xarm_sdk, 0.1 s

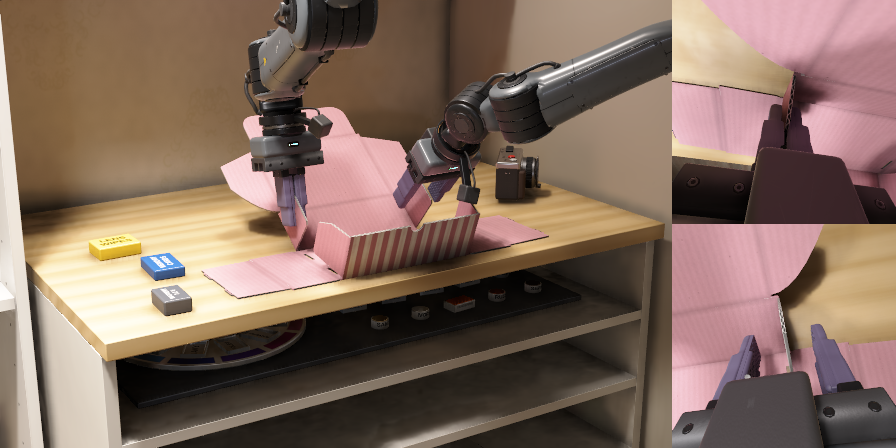R 467 -98 61, 68 -1 -73, -1 -100 0, 54. L 482 113 53, -20 0 -98, -1 -100 0, 7. Base. Camera -919 840 527, 83 -47 -29, -50 -87 -1
right.set_servo_cartesian([467.4, -97.7, 60.5, 179.6, -43.2, -0.3])
right.set_gripper_position(486)
left.set_servo_cartesian([482.4, 112.6, 53.1, 180.0, 11.3, -0.7])
left.set_gripper_position(60)
base.move(0.0, 0.0, 0.0)

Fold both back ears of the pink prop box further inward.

right.set_servo_cartesian([464.9, -98.3, 60.0, 179.7, -42.9, -0.3])
left.set_servo_cartesian([479.4, 112.4, 50.1, 180.1, 10.0, -0.4])
left.set_gripper_position(0)
base.move(-0.2, 0.0, 0.0)
